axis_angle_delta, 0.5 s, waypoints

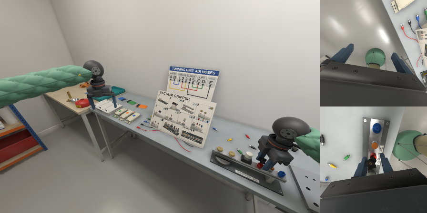R 365 -534 99, 0 0 -100, -93 37 0, 37. L 742 217 260, 0 0 -100, 0 -100 0, 110. Base. Camera 148 -17 572, 86 -14 -50, -16 -99 0

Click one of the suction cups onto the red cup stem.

right position: 0.1 0.0 0.0; rotation: -0.80 0.60 0.00 0.1
left position: 0.1 0.0 -0.1; rotation: -0.95 -0.30 0.11 0.1
base: 0.0 0.0 0.0
